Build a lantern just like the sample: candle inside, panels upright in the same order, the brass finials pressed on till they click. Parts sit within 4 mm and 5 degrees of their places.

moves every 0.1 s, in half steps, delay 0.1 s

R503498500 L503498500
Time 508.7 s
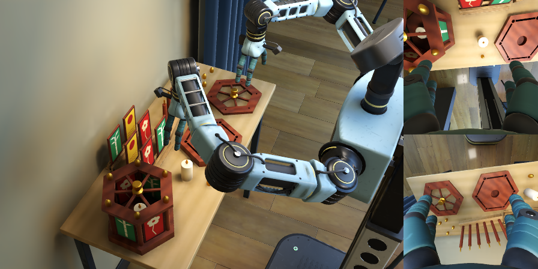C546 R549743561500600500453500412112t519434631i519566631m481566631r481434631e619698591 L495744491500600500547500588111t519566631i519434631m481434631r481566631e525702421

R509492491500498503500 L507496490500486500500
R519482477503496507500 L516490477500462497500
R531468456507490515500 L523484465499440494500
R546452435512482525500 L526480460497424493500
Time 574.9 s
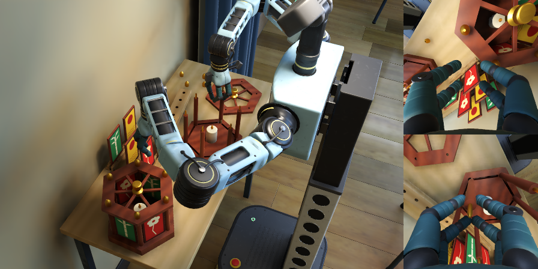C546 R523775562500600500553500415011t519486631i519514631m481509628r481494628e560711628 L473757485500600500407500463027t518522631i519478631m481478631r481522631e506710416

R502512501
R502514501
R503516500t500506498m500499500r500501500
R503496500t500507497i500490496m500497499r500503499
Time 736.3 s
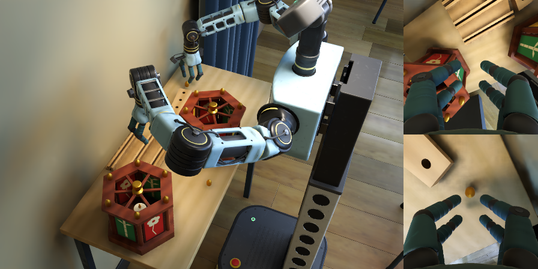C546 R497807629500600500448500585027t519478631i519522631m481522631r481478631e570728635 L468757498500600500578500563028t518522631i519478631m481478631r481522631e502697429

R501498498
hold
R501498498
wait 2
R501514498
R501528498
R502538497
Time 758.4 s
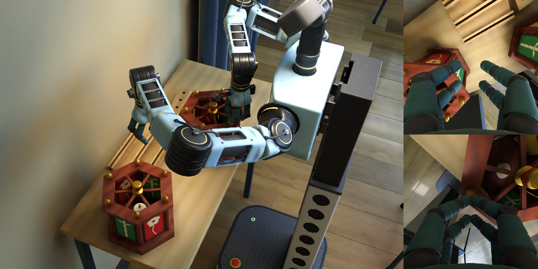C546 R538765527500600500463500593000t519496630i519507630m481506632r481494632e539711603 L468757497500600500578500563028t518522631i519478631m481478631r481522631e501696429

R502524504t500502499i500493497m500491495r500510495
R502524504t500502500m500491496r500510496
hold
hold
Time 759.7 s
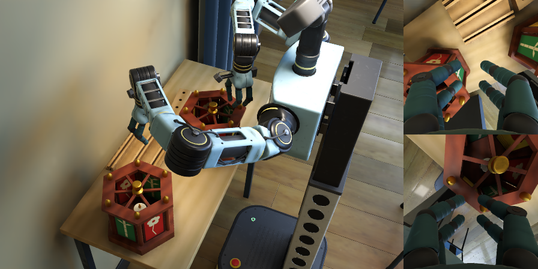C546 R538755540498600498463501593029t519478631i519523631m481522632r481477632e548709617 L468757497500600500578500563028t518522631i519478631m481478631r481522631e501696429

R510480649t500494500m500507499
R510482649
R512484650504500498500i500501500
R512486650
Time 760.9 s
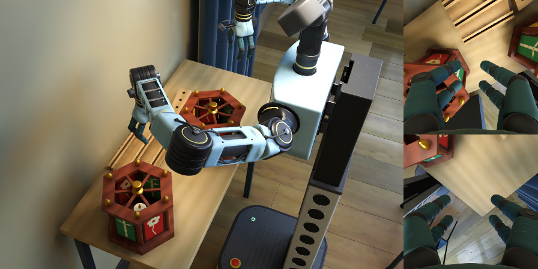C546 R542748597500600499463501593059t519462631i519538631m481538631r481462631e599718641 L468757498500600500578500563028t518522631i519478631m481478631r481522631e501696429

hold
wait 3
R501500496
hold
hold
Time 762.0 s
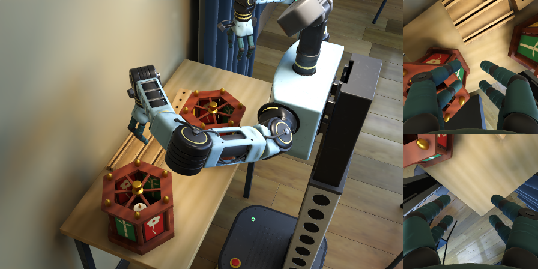C546 R542748597500600500463500593059t519462631i519538631m481538631r481462631e599718641 L468757498500600500578500563028t518522631i519478631m481478631r481522631e501696429

hold
hold
hold
hold
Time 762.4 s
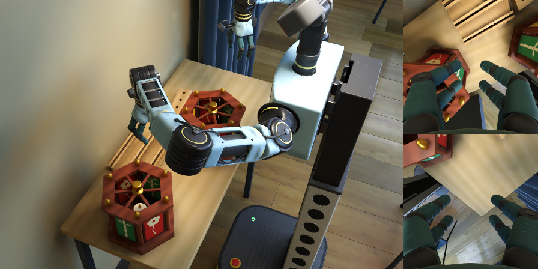C546 R542748597500600500463500593059t519462631i519538631m481538631r481462631e599718641 L468757498500600500578500563028t518522631i519478631m481478631r481522631e501696429

done
